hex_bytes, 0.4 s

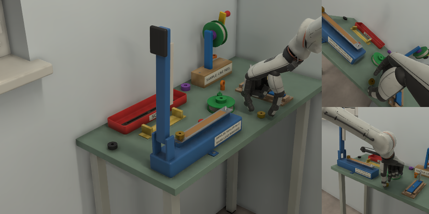R 288 799 1495, 0 100 0, -84 0 53, 26, tips 22 33 176, 22 100 178, 9 62 105, -14 57 94, -30 56 85. Camera 831, -2 46 89, 100 4 0

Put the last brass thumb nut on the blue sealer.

7FD7F58798127EA7FFDA27FC8308007FE7C8802800800800800800800800800800
